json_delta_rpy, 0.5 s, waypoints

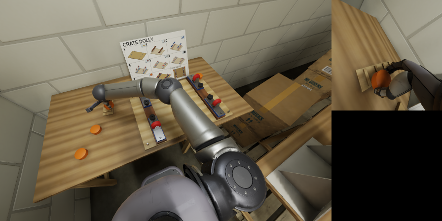R 600 134 60, 0 0 -100, 96 26 0, 42, tips 13 12 105, 20 66 105, 6 68 105, -8 36 47. Base. Head -23 57. Camera 116 -27 592, 50 -21 -84, -39 -92 0

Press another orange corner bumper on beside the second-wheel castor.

{"arm": {"position": {"x": 31.0, "y": -113.4, "z": 13.2}, "rotation": {"roll": 0.3, "pitch": 0.0, "yaw": 7.3}, "grip": 0.34, "thumb": {"thumb_x": 3.0, "thumb_y": 34.5, "thumb_z": -11.0}, "index": {"index_x": -1.9, "index_y": -20.0, "index_z": -4.1}, "middle": {"middle_x": -0.8, "middle_y": -19.0, "middle_z": -6.0}, "ring": {"ring_x": 0.0, "ring_y": 0.0, "ring_z": -0.1}}}
